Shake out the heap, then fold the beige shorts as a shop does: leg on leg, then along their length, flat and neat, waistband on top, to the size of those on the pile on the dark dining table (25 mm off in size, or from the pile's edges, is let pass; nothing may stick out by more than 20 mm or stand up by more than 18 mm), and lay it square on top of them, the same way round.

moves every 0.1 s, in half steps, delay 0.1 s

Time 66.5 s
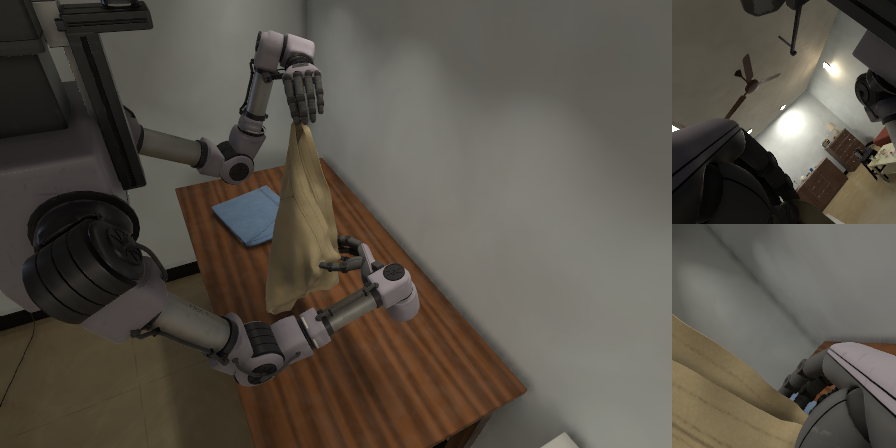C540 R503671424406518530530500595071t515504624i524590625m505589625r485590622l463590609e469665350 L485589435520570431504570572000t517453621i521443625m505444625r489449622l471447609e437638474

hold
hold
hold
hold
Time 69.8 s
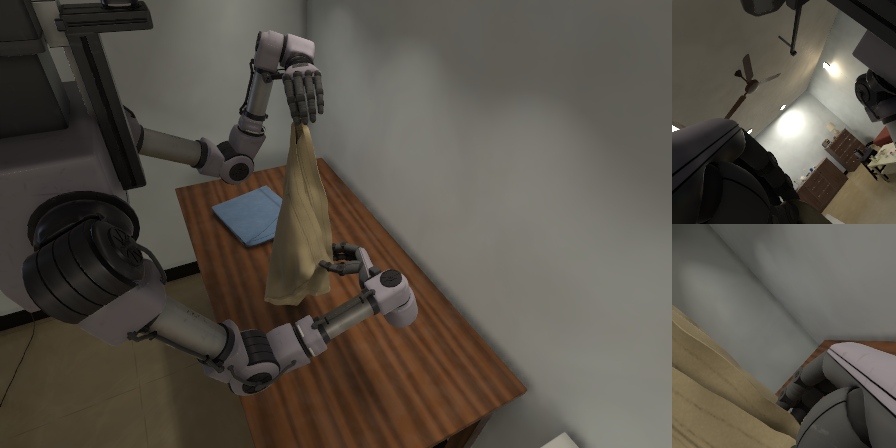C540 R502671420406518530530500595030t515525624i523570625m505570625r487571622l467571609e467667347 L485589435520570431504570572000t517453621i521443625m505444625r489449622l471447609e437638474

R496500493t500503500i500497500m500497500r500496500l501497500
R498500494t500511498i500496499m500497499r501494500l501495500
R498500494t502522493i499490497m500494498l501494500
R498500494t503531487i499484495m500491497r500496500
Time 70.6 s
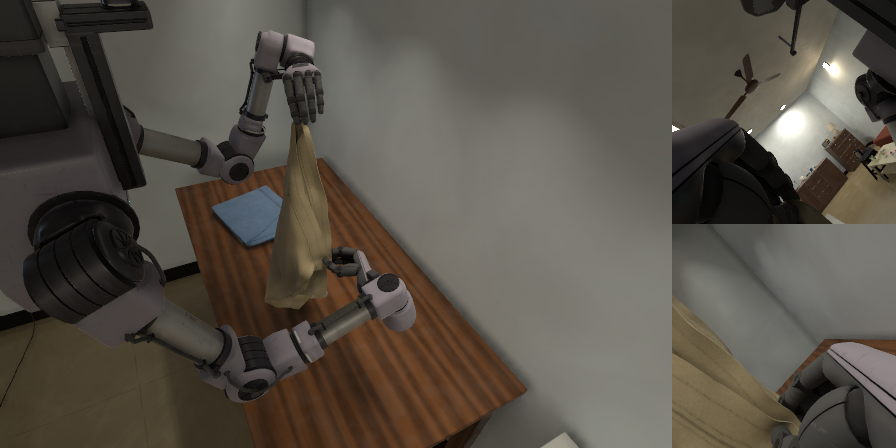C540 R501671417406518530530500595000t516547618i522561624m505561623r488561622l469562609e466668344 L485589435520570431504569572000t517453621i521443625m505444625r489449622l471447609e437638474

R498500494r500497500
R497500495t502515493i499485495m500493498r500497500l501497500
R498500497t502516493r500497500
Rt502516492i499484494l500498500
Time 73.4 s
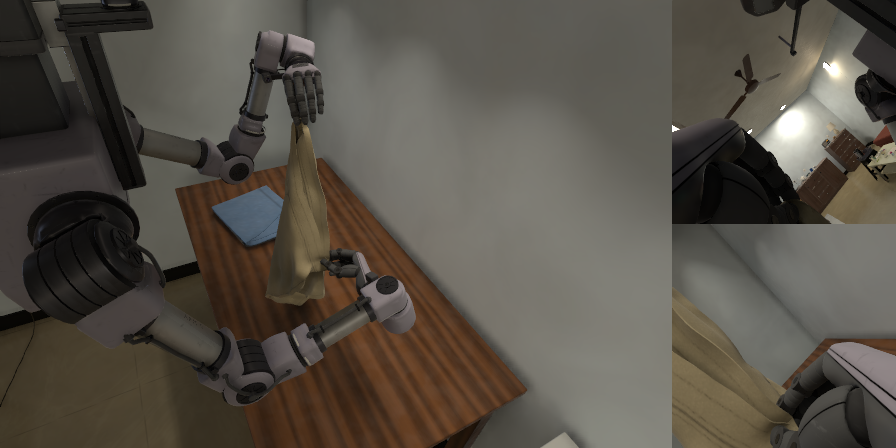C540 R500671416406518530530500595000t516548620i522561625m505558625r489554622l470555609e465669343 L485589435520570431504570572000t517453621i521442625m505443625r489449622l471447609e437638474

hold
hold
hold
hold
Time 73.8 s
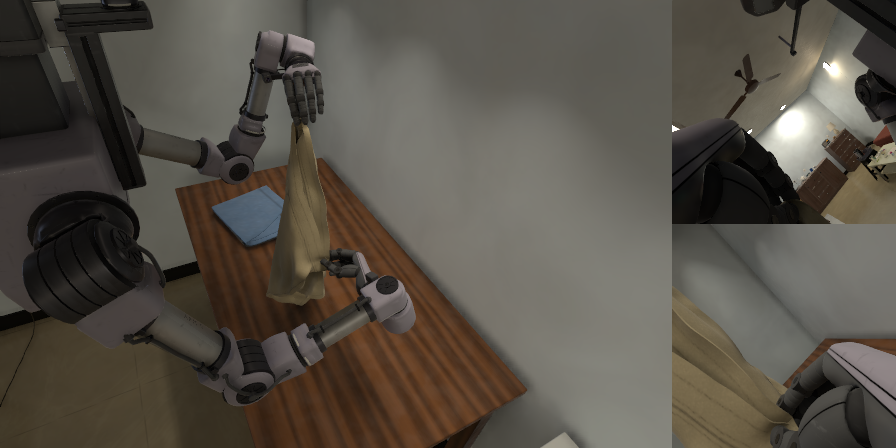C540 R500671416406518530530500595000t516548620i522561625m505558625r489554622l470555609e465669343 L485589435520570431504570572000t517453621i521442625m505443625r489449622l471447609e437638474

hold
R503498498499502498500 L500498504500498500500
R507494496498502497500 L503498508500496500500
R511490495498502494500 L505498511501492502500
R514486496499504491500 L504496514501490502500
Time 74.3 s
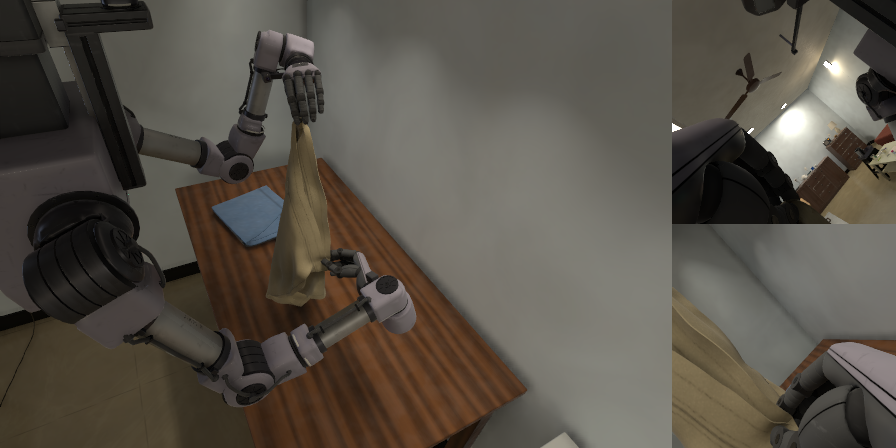C540 R501670416407520530531500595000t516548620i522561625m505558625r489554622l470555609e466668342 L486588436521570432503569572000t517453621i521442625m505443625r489449622l471447609e436638475

R517482494498506489500 L505496518501488502500
R519480493497506488500 L506496520500486504500
R523476492496506486500i498481493 L508496523500484504500
R525472491495506484500 L509498525500482504500
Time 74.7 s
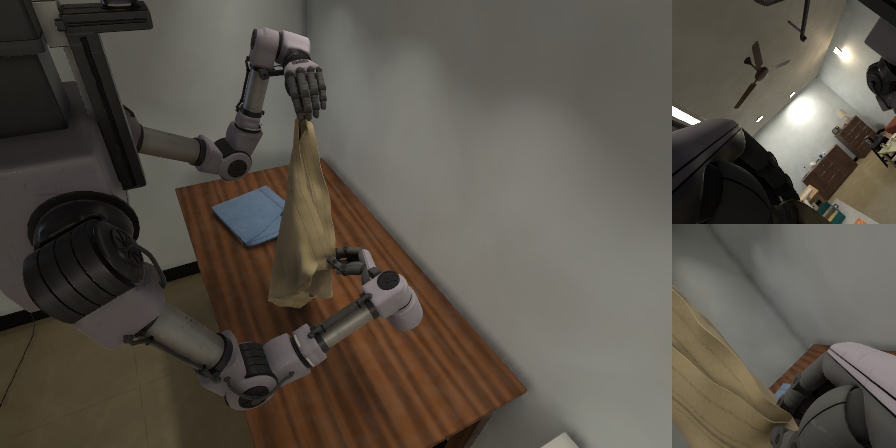C540 R504667415410527533534499594000t516548620i522561625m505558625r489554622l470555609e467668341 L487588440525571434495569572000t516453621i521442625m505443625r489449622l471447609e435638478

R527470490496508483500l500499500 L510498527500480504500
R527470490496508483500t503520490r500499500 L510498527502480506500
R525470491496508483500 L510498527502482506500
R526470493495508482500m500491496 L512498526500482504500
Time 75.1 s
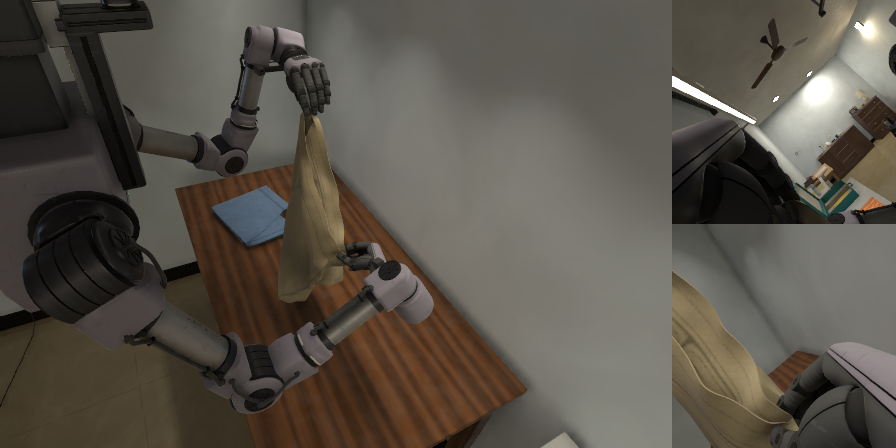C540 R510662413416539537539498592000t516548620i522561626m505558625r489554622l470555609e471666338 L489588446531573439482568571000t516453621i521443625m505443625r489449622l471447609e431637481

R526468493495508482500i498480492 L512500526500480504500m500509496
R526468493495508482500t503520489m500490496l500499500 L512502526502480506500
R525470494496508483500r500499500 L511502524502480506500
R523470495496508483500 L511502524500480504500
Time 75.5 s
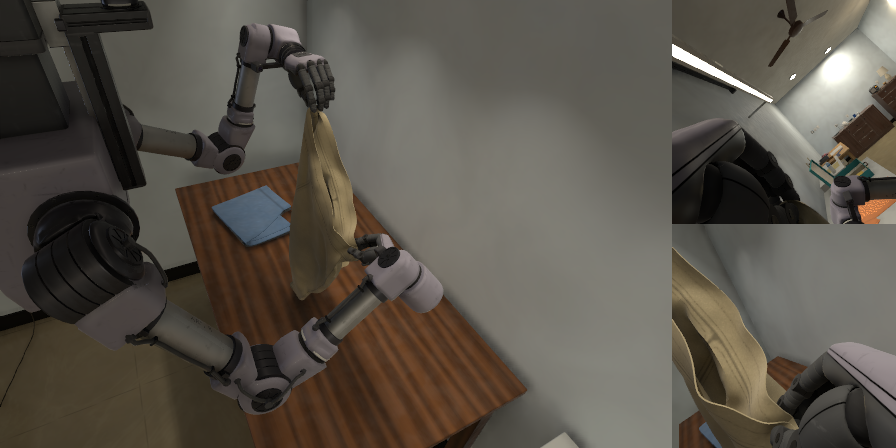C540 R517655411426553541545495589000t516548620i522561626m505558625r489553622l470554609e475664337 L492588452537575445468566568000t516453621i521443625m505443625r489449622l471447609e429637484

R525470494495508484500 L512504523502480503500
R525470494494508483500 L513504525503480505500
R525470494495508482500 L512504523502480506500
R524470497495508482500 L511504524500480504500
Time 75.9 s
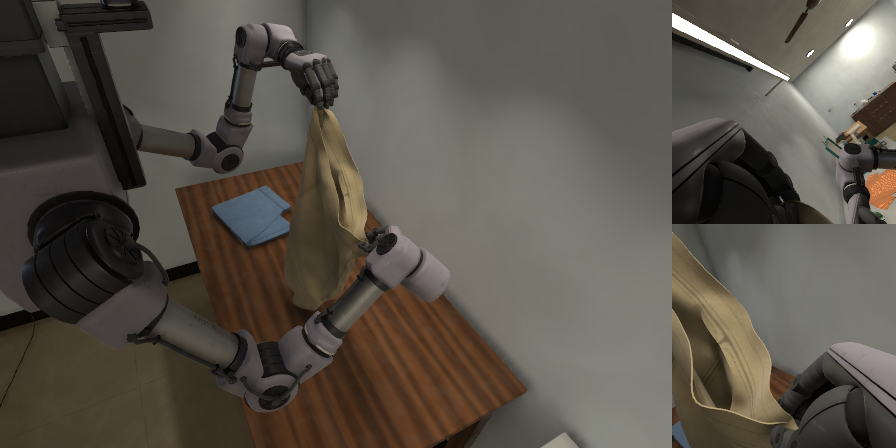C540 R522650410434562543549493587000t516548620i522561626m505558625r489553622l471554609e478662338 L495589457542576451458564564000t516453621i521443625m505443625r489449622l471447609e428637485

R523472495495508482500 L512506523500480504500
R524470497495508482500 L514506522502480506500
R523472495496508483500 L513506520502480506500
R522472498496508483500 L514508522502480503500
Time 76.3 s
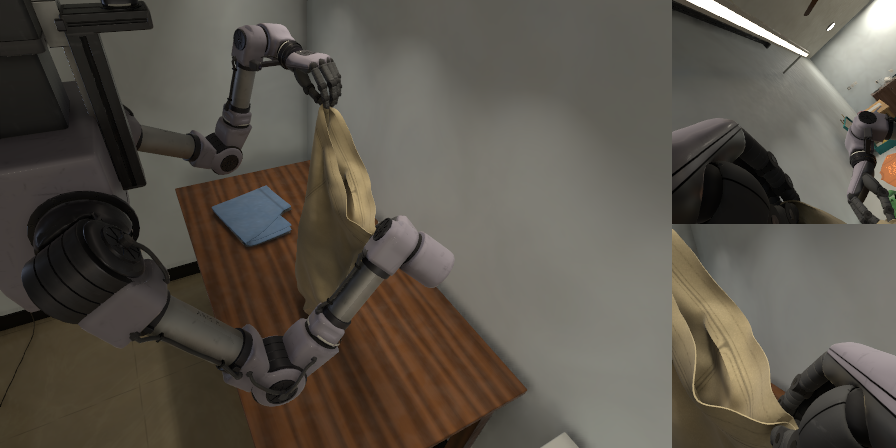C540 R528643409447573544554488584000t516548620i522561626m505558625r489553622l471554609e481659340 L498591462545579458445562556000t516453621i521443625m505443625r489449622l471447609e428638484

R522472498495508482500 L514510522502480503500
R522474498495508482500 L513508520502480506500
R522472498495508482500 L515510519502480506500
R522472498495510482500 L516512521502480506500
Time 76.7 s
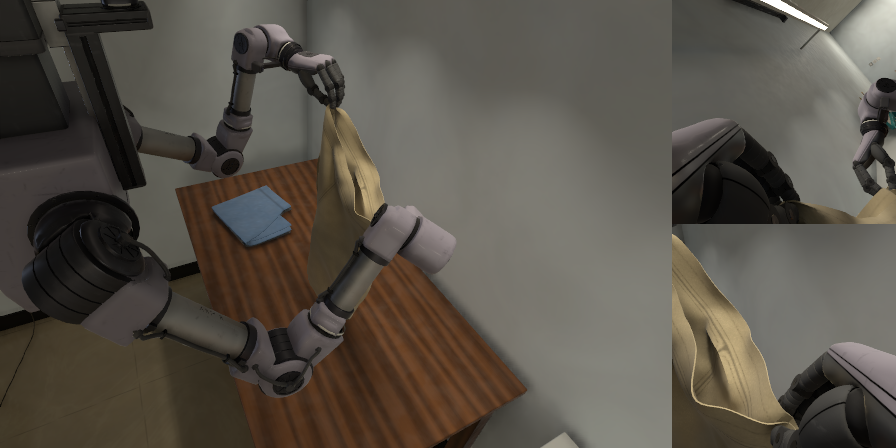C540 R533638408459579544556484581000t516548620i522561626m505558625r489553622l471554609e483657342 L501593467548581465436559549000t516453621i521443625m505443625r489449622l471447609e428640483

R521474499495510482500 L515512519502480506500
R522474500495508482500 L515512519500480504500
R522474500494508483500 L516514518502480503500
R522474500494508483500 L516516518503480505500
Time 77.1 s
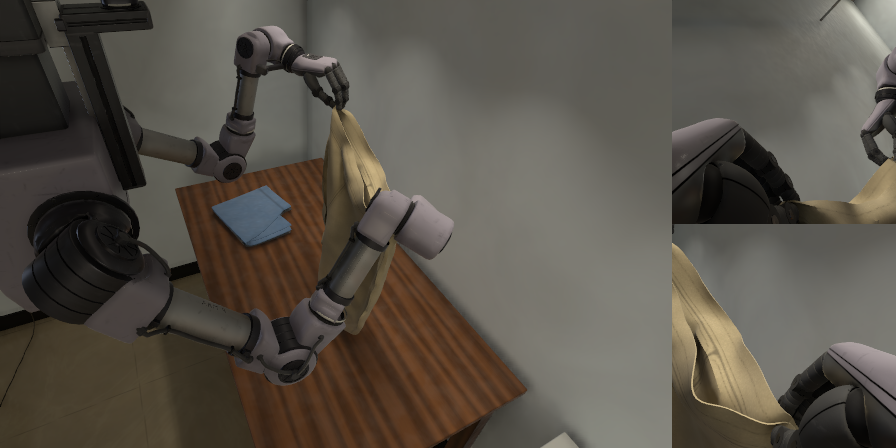C540 R539632408475586544559478577000t516548620i522561626m505558625r489553622l471554609e485654348 L505596472550583474426556537000t516453621i521443625m505443625r489449622l471447609e432642477

R520474502496508483500 L515516516502480506500
R520474502495508482500 L517516515502480506500
R520474502495508482500 L517516515503480505500
R518474503495508482500 L518516517503480505500
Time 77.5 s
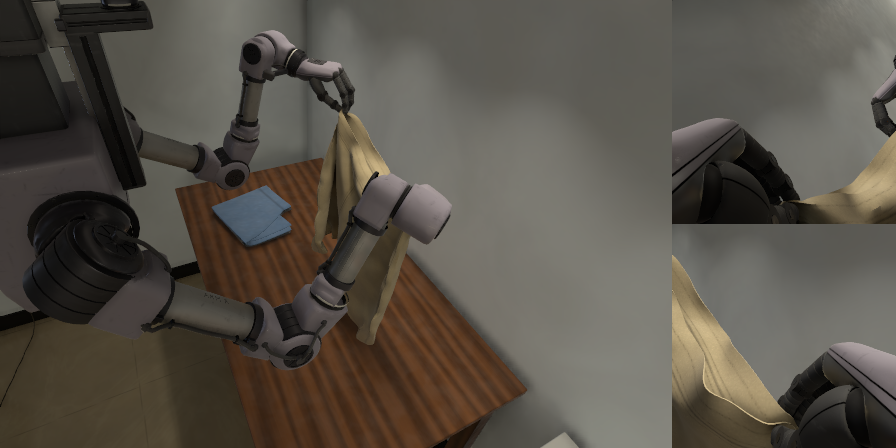C540 R544626408489590541561473575000t516548620i522561626m505558625r489553622l471554609e486652354 L508600476549585482419552527000t516453621i521443625m505443625r489449622l471447609e436643470

R518476503495508482500 L517518515502480506500
R519476504495508482500t503520489 L517518515502480506500
R519476504495508482500 L519518514502480506500
R518474505495508482500 L520518513502480503500
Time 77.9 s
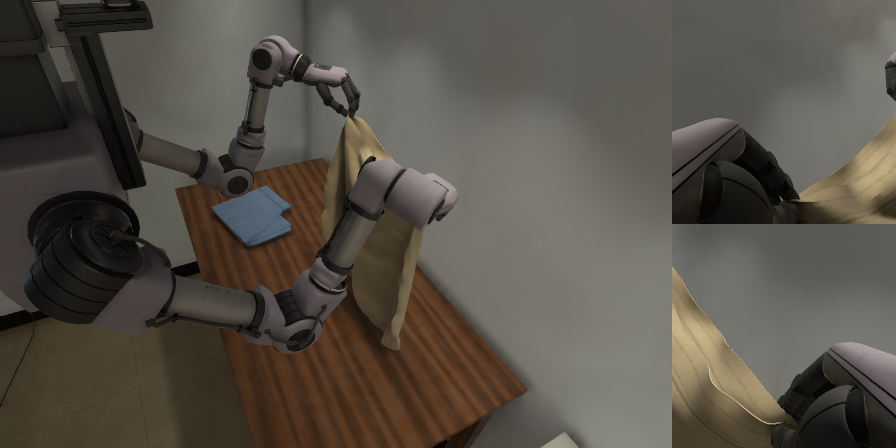C540 R548622408502592539561468572000t516548620i522561626m505558625r489553622l471554609e486650359 L511603479548587489414549516000t516453621i521442625m505443625r489449622l471447609e438643465

R518476505496508483500 L519520511502480503500
R518476505495508484500 L518520513502482506500
R515478505495508484500 L516518511502482506500
R513480506496508486500 L516514511502484503500
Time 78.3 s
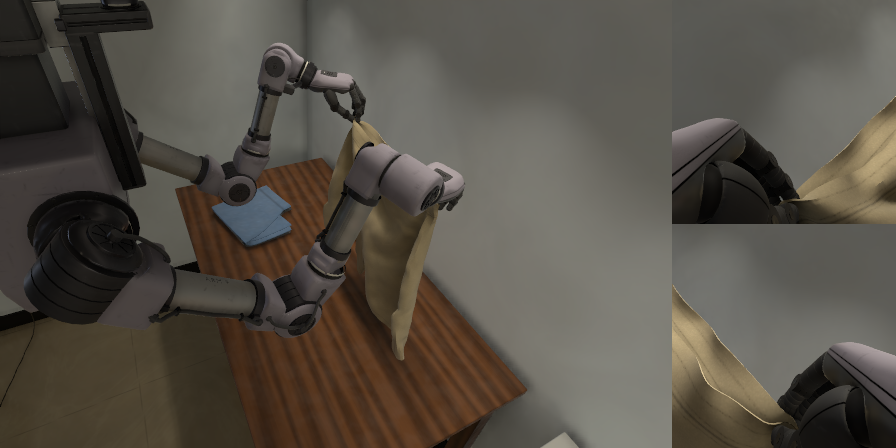C540 R553616409517592535561462570000t516548620i522561626m505558626r489553622l471554609e485646367 L516608482545589497411545503000t516453621i521442625m505443625r489449622l471447609e443644455

R510484505497506488500 L513514506502488503500
R509486504498504489500 L510512505502490503500
R507490503497504492500 L508508505501492502500
R504492502498502494500 L507506503501494502500
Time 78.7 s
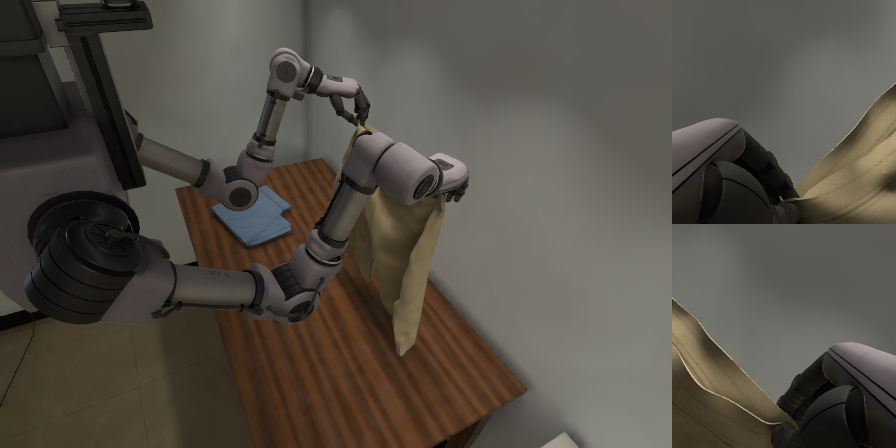C540 R555613410526591532560459568000t516548620i522561626m505558626r489553622l471554609e484645371 L519611484543590502410543495000t516453621i521442625m505443625r489449622l471447609e444644451

R504496502
L503500501500498500500
L500498500
hold
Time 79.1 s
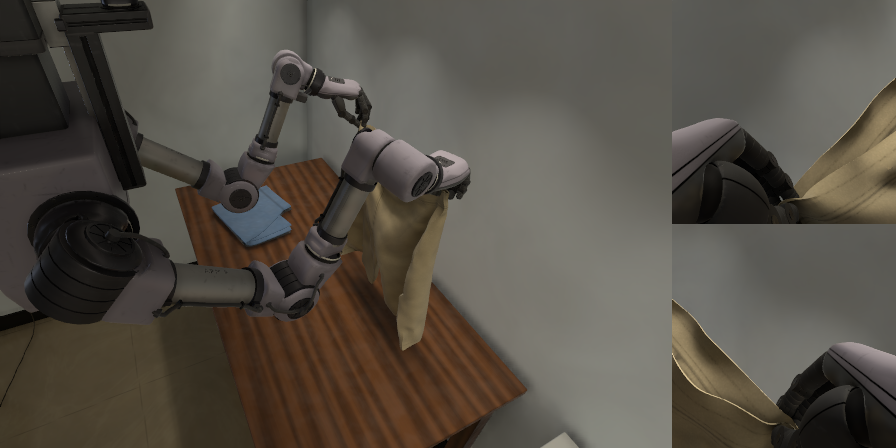C540 R556612410528591531560458568000t516548620i522561626m505558626r489553622l471554609e484644371 L519612484543590503410543493000t516453621i521442625m505443625r489449622l471447609e444644450

hold
hold
hold
hold
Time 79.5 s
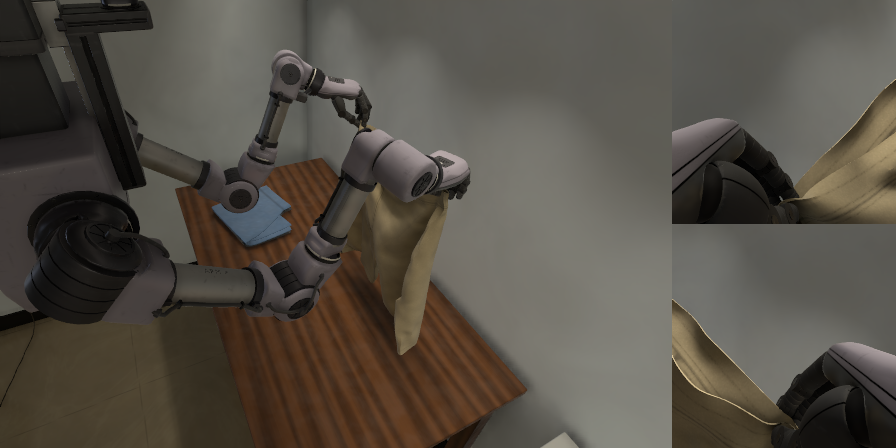C540 R556613410528591531560458568000t516548620i522561626m505558626r489553622l471554609e484644371 L519612484543590503410543493000t516453621i521442625m505443625r489449622l471447609e444644450

hold
R500498500
hold
hold
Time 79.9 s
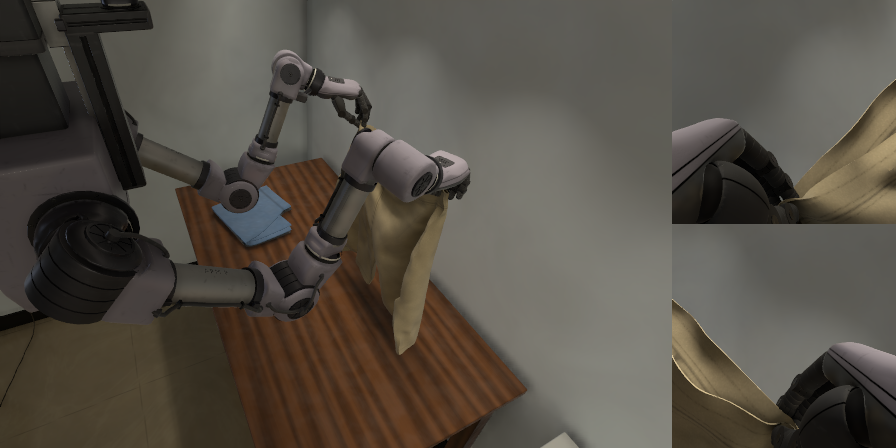C540 R556612410528591531560458568000t516548620i522561626m505558626r489553622l471554609e484644371 L519612484543590503410543493000t516453621i521442625m505443625r489449622l471447609e444644450

hold
hold
hold
hold
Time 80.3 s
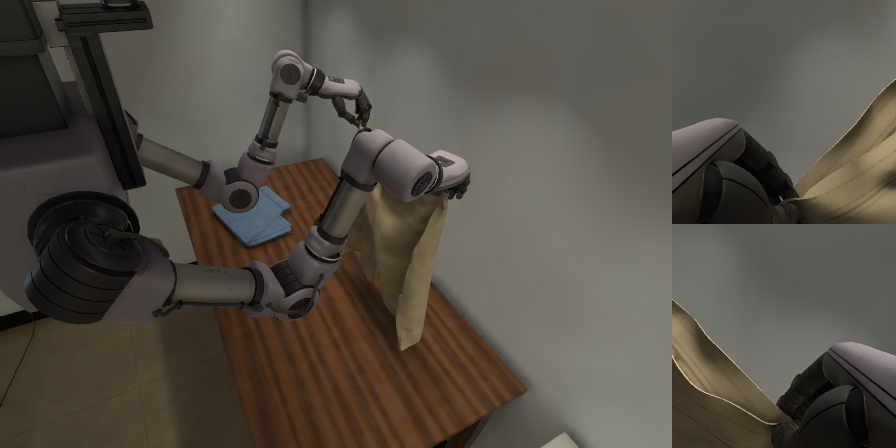C540 R556612410528591531560458568000t516548620i522561626m505558626r489553622l471554609e484644371 L519612484543590503410543493000t516453621i521442625m505443625r489449622l471447609e444644450

hold
hold
hold
hold
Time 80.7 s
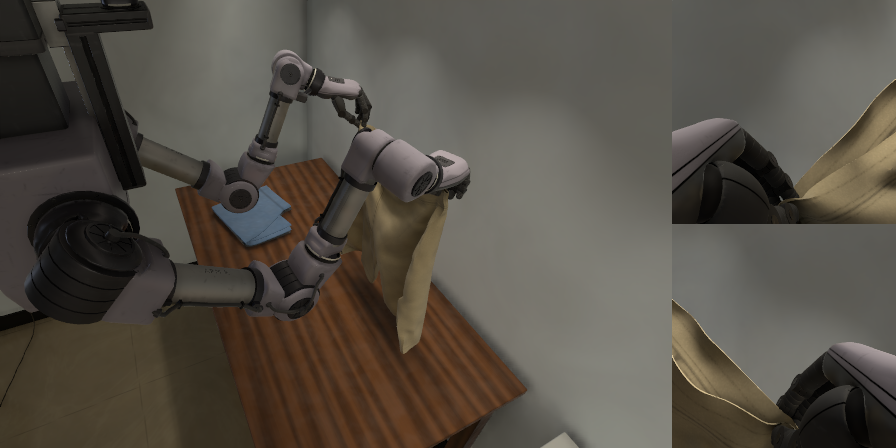C540 R556612410528591531560458568000t516548620i522561626m505558626r489553622l471554609e484644371 L519612484543590503410543493000t516453621i521442625m505443625r489449622l471447609e444644450

hold
hold
hold
hold
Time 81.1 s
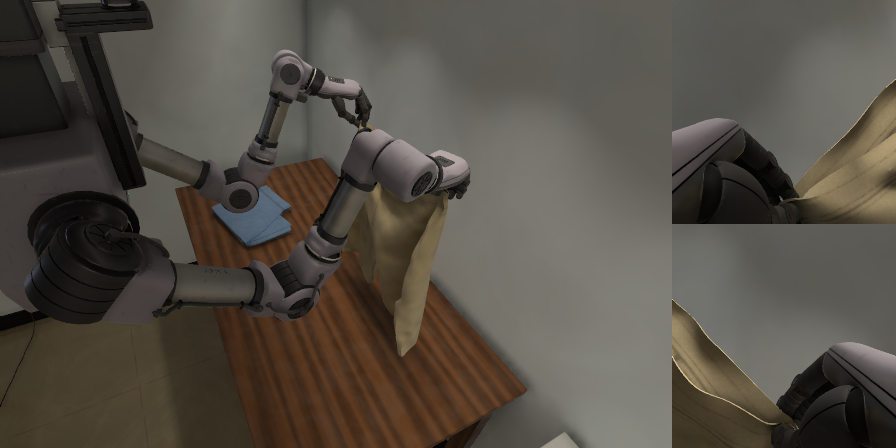C540 R556612410528591531560458568000t516548620i522561626m505558626r489553622l471554609e484644371 L519612484543590503410543493000t516453621i521442625m505443625r489449622l471447609e444644450

hold
hold
hold
hold
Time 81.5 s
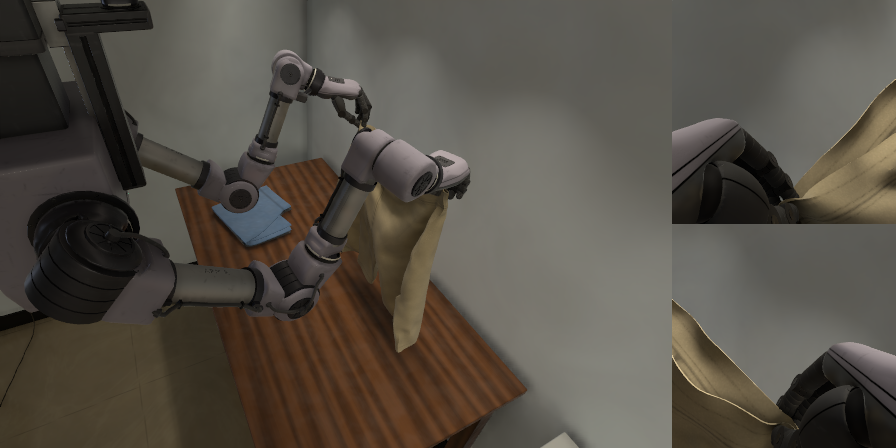C540 R556612410528591531560458568000t516548620i522561626m505558626r489553622l471554609e484644371 L519612484543590503410543493000t516453621i521442625m505443625r489449622l471447609e444644450

hold
hold
hold
hold
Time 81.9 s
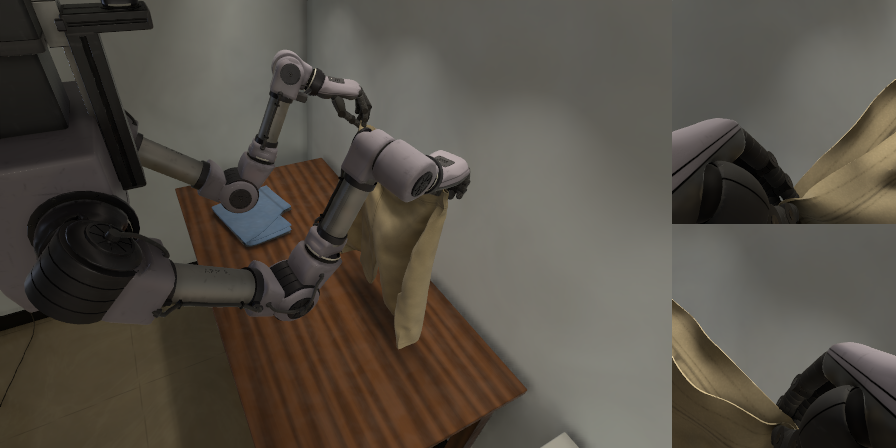C540 R556612410528591531560458568000t516548620i522561626m505558626r489553622l471554609e484644371 L519612484543590503410543493000t516453621i521442625m505443625r489449622l471447609e444644450

hold
hold
hold
hold
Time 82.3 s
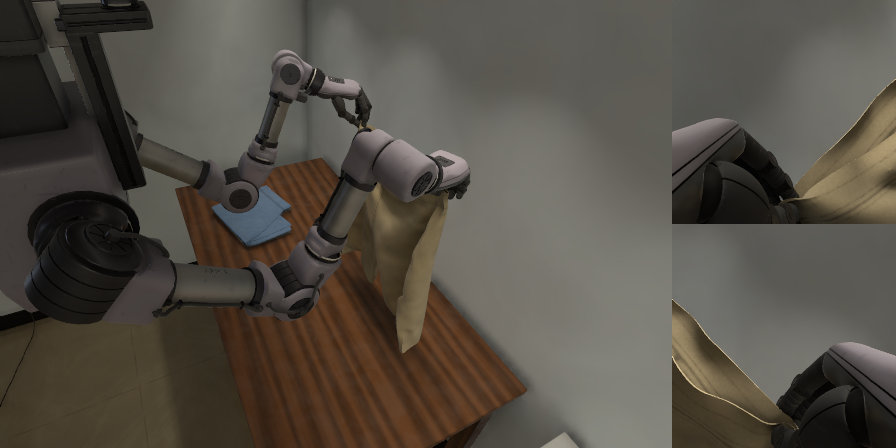C540 R556612410528591531560458568000t516548620i522561626m505558626r489553622l471554609e484644371 L519612484543590503410543493000t516453621i521442625m505443625r489449622l471447609e444644450

hold
hold
hold
hold
